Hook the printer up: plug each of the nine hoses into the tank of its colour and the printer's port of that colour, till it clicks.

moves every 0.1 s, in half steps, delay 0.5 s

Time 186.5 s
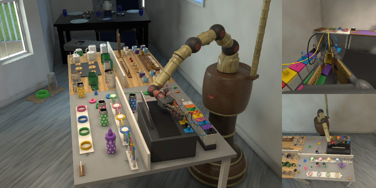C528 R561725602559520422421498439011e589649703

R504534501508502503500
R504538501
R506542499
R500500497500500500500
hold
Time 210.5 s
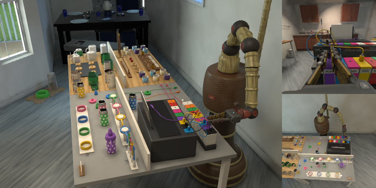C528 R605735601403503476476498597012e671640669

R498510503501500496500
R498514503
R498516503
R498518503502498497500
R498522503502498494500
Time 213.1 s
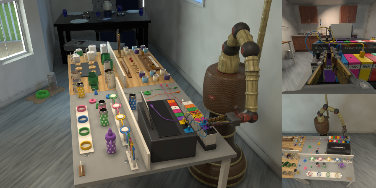C528 R605739601403501478478498597011e671646667

hold
hold
hold
hold
hold
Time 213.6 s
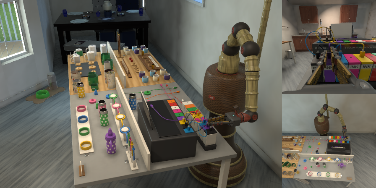C528 R605739601402501478478499598011e671645667

R499498502
hold
hold
hold
R516468505498496499504
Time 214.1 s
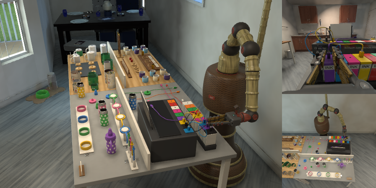C528 R605739602402501478478499598024e672645667

R532436506500496497500
R534394507501498488500
R523376509505500479500
R508376506507502466500
R500392507511504454500
R495402504513506445500
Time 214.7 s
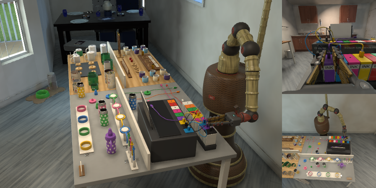C528 R608734602403502476476499597024e673639669

R492406501512508442500
R485410504510518443500
R478412504507530443500
R469422505504544444500
R461432509500554446500
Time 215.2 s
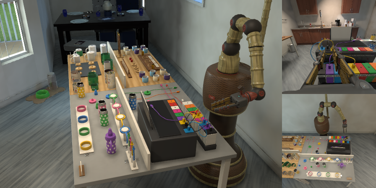C528 R610706603408534479477499597028e672604688

R456448513496562450500
R451456516492566457500
R449466520488568462500
R449472522484570464500
R448480524479570468500
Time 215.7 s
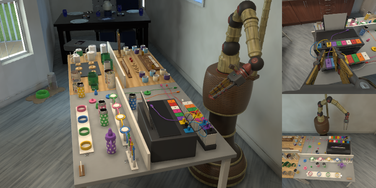C528 R604686604433574503505500600028e663588695

R447486526477568471500
R447490528473568473500
R449494530469568478500
R449496530466568483500
R450498531466568485500
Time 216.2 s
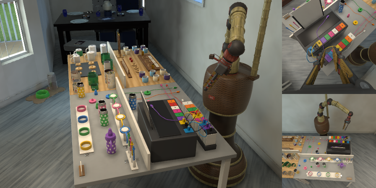C528 R592678607472593522560500580028e646591690

R453498530467570491500
R453502530469570495500
R453502530473572500500
R452502529478574504500
R453502528485576504500
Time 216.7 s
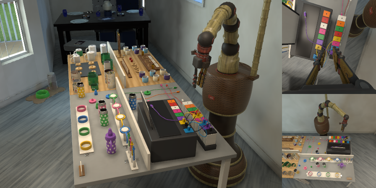C528 R579678613498600506593499537028e634588700

R452502525492576504500
R450502525498578503500
R448502524500578503500
R450502525502578501500
R450502525502578501500
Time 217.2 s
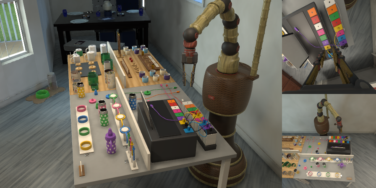C528 R567679619497598482596499473028e633583712

R450502525500578500500
R449500522499578502500
R450502525502578501500
R448504524502578501500
R446506523502578501500
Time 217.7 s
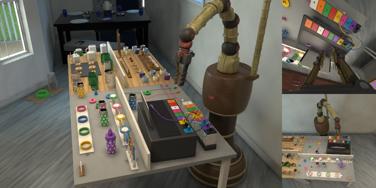C528 R554680625485598488557499418028e630585711

R449510522502578501500
R451516524502578501500
R451520524500580503500
R448530524500578503500
R445542524499576502500
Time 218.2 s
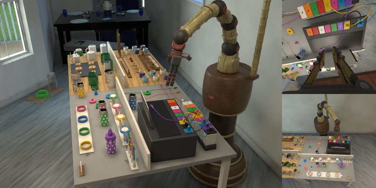C528 R539682630481598503485500401028e622592705

R444576526500570500500
R447604526500558500500
R463624520502534501500
R482620511
R498604506
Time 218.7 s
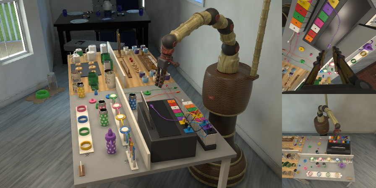C528 R527688635486598515430501429028e609605698

R504580505
R505544504
R502514504497500500500
R500496503
hold
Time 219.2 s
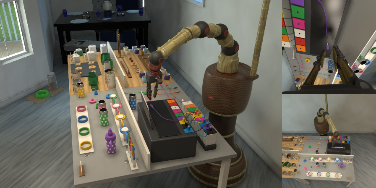C528 R516716639493598519410502457028e598622694

hold
R504498505
R505498506500500503500
R509498509
R510498510500502503500
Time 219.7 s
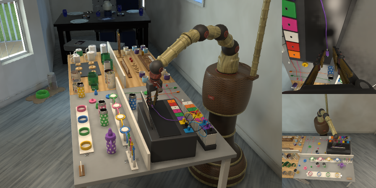C528 R517724639493598518410501457028e598624694

R507502507
R502506504
R500510503
R500508503
R500506503
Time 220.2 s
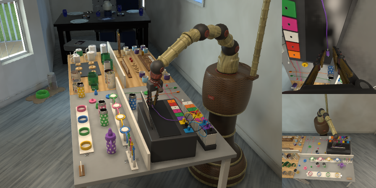C528 R518725640491598519410500457028e599622694

R502506504
R502506504
R502506504
R500506503
R500508503
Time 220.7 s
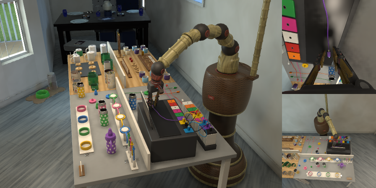C528 R518727640491598519409500458028e599623694

R502496504500500500473
R502496504
hold
hold
hold
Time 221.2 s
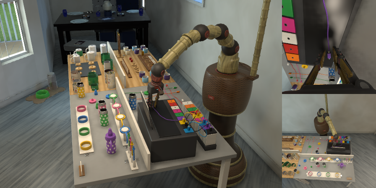C528 R518729640491598519409499458027e598624694

hold
hold
R499496504
hold
R500498503
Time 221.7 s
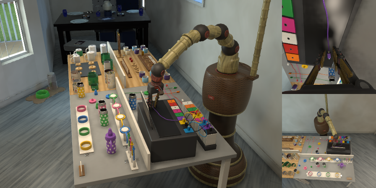C528 R518729640491598519409500458022e598624694

hold
hold
R511464498
R523432492
R550406475498498499500
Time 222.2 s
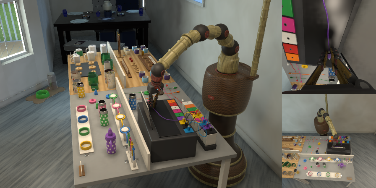C528 R518729640491598519409500458012e598624694

R579408463495498496500
R590402454481496491500
R588394457466494483500
R579390466451492472500
R572390473440492466500
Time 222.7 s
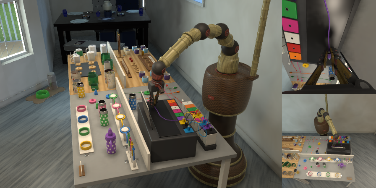C528 R521721638491598519409499458011e603617694

R567392472434492462500
R567392469432490461500
R569396466435490460500
R572404466436490459500
R570428462438490460500
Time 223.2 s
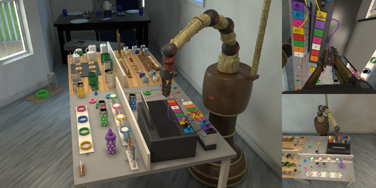C528 R545693627506599487412499452011e615596706

R564464463439490461500
R539524474445490463500
R508572489452492468500
R488604499458494469500
R483614503463494473500
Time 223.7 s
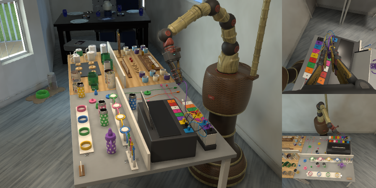C528 R562669618538571440416499445011e617589719

R483626503472496480500
R483634503482498487500
R484626501
R483612500
R481588499
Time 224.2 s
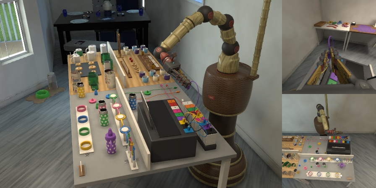C528 R566683614556533425420499440011e601608714

R483566500
R490534500500502500500
hold
hold
hold
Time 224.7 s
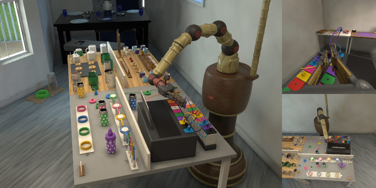C528 R561714613560520423421499438011e588634709

hold
hold
R502498501
R502498501
hold
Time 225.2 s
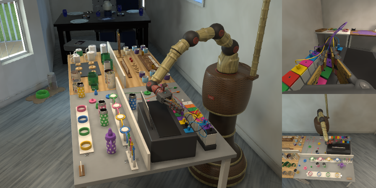C528 R559721613560520422421499439011e586638708

hold
hold
R500498503
R498500503
R498504503
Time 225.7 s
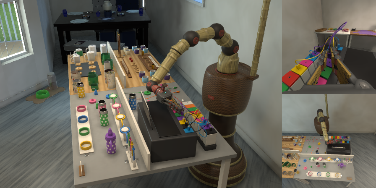C528 R559721613560520422421499439011e586638708

R500506503
R502508504
R502508504
R500508503
R502508501
R502506501
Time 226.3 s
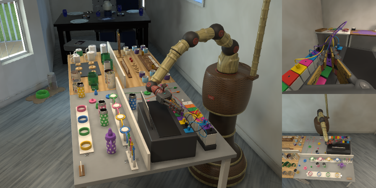C528 R558723613560520423421499439011e586639708

R503508500500500503500
R504512501502500504500
R506514499
R504518498503502502500
R504522498
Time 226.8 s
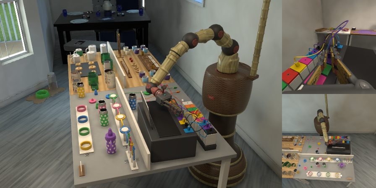C528 R558725613560520423421499439011e585641708

R504524498
R504528498
R506530499
R506534499
R506538499
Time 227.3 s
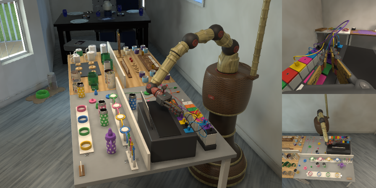C528 R558726613560520422421498439011e585643707

R507542497
R501498498500500500500
hold
hold
hold
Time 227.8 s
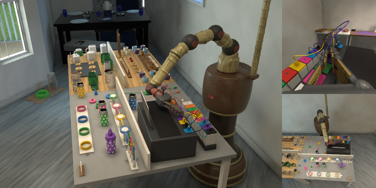C528 R558727613560519422421498439011e584645707

hold
hold
R503496502500500500500
hold
hold
